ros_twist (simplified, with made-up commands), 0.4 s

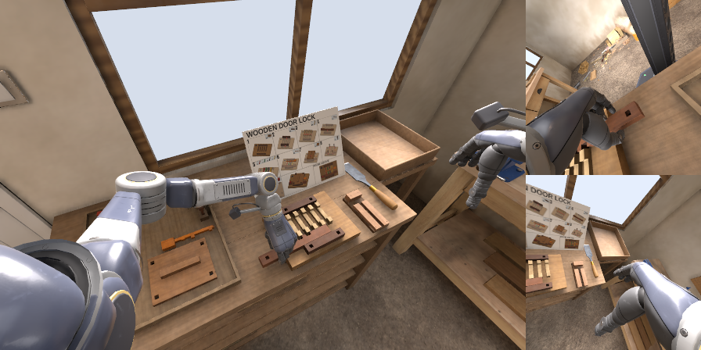R 530 -240 409, 0 0 -100, 100 0 0, 96, tips 15 -12 123, 21 106 124, 4 106 125, -13 107 122, -28 104 102. L 433 98 50, 1 -1 -100, 67 74 0, 24, tips 15 -20 124, 15 -73 125, 6 -44 74, -10 -41 65, -22 -39 59. Base. Head 20 45. Camera 111 27 729, 66 24 -71, 34 -94 0

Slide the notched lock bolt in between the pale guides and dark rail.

right_twist: {linear: {x: 0.000, y: 0.000, z: 0.000}, angular: {x: 0.00, y: 0.00, z: 0.00}}
right_gripper: {position: 0.096}
right_thumb: {thumb_x: 0.000, thumb_y: 0.000, thumb_z: 0.000}
right_index: {index_x: 0.000, index_y: 0.000, index_z: 0.000}
right_middle: {middle_x: 0.000, middle_y: 0.000, middle_z: 0.000}
right_ring: {ring_x: 0.000, ring_y: 0.000, ring_z: 0.000}
right_little: {little_x: 0.000, little_y: 0.000, little_z: 0.000}
left_twist: {linear: {x: -0.007, y: 0.007, z: 0.000}, angular: {x: 0.00, y: 0.00, z: 0.00}}
left_gripper: {position: 0.024}
left_thumb: {thumb_x: 0.000, thumb_y: 0.000, thumb_z: 0.000}
left_index: {index_x: 0.000, index_y: 0.000, index_z: 0.000}
left_middle: {middle_x: 0.000, middle_y: 0.000, middle_z: 0.000}
left_ring: {ring_x: 0.000, ring_y: 0.002, ring_z: 0.003}
left_little: {little_x: 0.000, little_y: 0.000, little_z: 0.000}
cmd_vel: {linear: {x: 0.000, y: 0.000}, angular: {z: 0.000}}
head: {pan: 0.00, tilt: 0.00}
